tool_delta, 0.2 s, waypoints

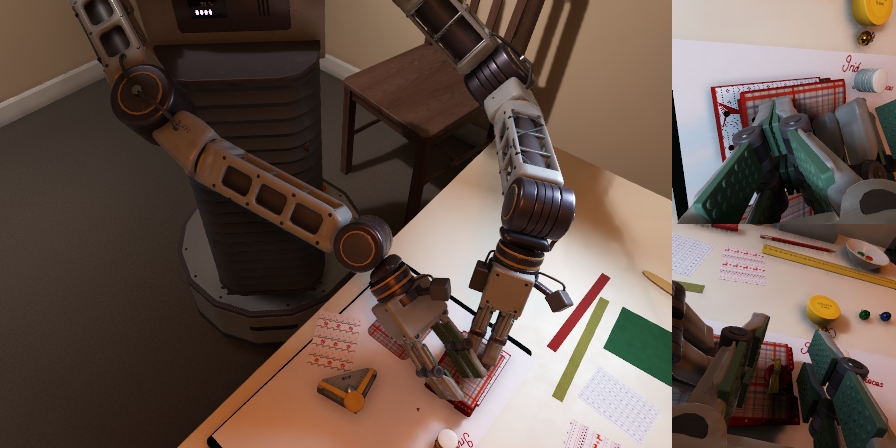R 172 677 294, 57 50 -65, -75 0 -66, 36. L 220 690 342, -21 87 -45, -36 -49 -79, 0. Camera 738, 0 76 65, 100 0 0

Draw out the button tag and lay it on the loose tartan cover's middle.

R501501502500500500482 L500497503501500500501
